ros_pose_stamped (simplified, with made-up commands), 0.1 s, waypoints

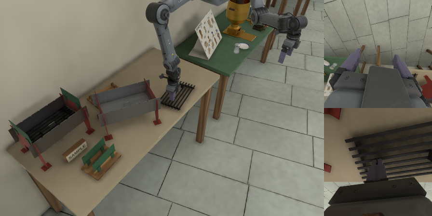R 99 -527 799, 0 -2 -100, -28 96 -2, 4. L 532 -45 1071, 0 0 -100, 0 -100 0, 94. Base. Camera 903 -1462 1937, -49 51 -71, 73 69 -1
right_pose: {position: {x: 0.0989, y: -0.5266, z: 0.7990}, orientation: {x: -0.141, y: 0.990, z: -0.009, w: 0.001}}
right_gripper: {position: 0.0038}
left_pose: {position: {x: 0.5324, y: -0.0451, z: 1.0707}, orientation: {x: -1.000, y: 0.000, z: 0.000, w: 0.000}}
left_gripper: {position: 0.0940}
base: {forward: 0.0000, left: 0.0000, turn_left: 0.000}

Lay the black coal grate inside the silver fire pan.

right_pose: {position: {x: 0.0991, y: -0.5270, z: 0.8148}, orientation: {x: -0.145, y: 0.989, z: 0.000, w: 0.002}}
right_gripper: {position: 0.0000}
left_pose: {position: {x: 0.5323, y: -0.0458, z: 1.0707}, orientation: {x: -1.000, y: 0.000, z: 0.000, w: 0.000}}
base: {forward: 0.0001, left: 0.0002, turn_left: -0.001}
